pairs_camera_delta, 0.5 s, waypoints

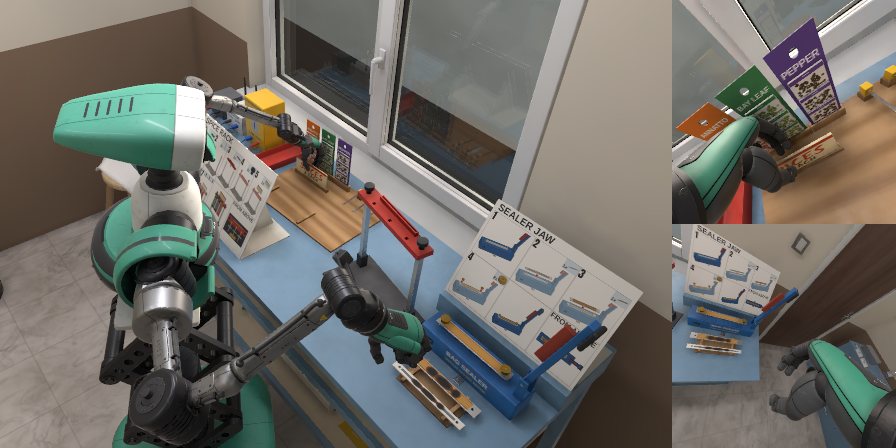R 103 232 1035, -4 75 66, 99 -8 15, 38, tips 15 21 124, 23 73 126, 6 73 125, -10 40 66, -21 39 59. L -85 -208 2090, 0 78 63, -70 45 -55, 24, tips 15 -27 124, 23 -67 125, 7 -65 125, -10 -41 66, -22 -39 60. Base. Camera 1317, 4 -75 -66

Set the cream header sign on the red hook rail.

R: position x=+0 y=+0 z=+0 thumb thumb_x=+0 thumb_y=+0 thumb_z=+0 middle middle_x=+0 middle_y=+1 middle_z=+0 ring ring_x=+0 ring_y=+0 ring_z=+0 little little_x=+1 little_y=+0 little_z=-1 | L: position x=+0 y=+3 z=+2 rotation rx=+0.1 ry=+0.0 rz=+0.0 grip=-15 thumb thumb_x=+0 thumb_y=-8 thumb_z=+0 index index_x=+0 index_y=+7 index_z=+0 middle middle_x=+0 middle_y=+9 middle_z=+0 ring ring_x=+0 ring_y=+0 ring_z=-1 little little_x=+1 little_y=+0 little_z=-1 | base forward=+0 left=+0 turn_left=+0.0
